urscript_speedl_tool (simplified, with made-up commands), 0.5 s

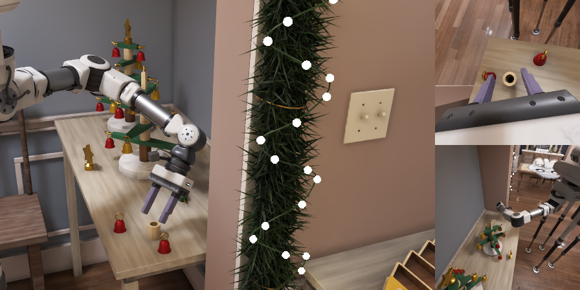R -133 728 1165, -40 79 -47, -75 1 66, 56. Base. Camera 800, 2 41 91, 100 -4 0

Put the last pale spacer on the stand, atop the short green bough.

speedl(in_tool([-0.049, 0.003, 0.060, 0.00, 0.00, 0.00]), a=5)
rq_move(125)
set_base([0.000, 0.000, 0.000])
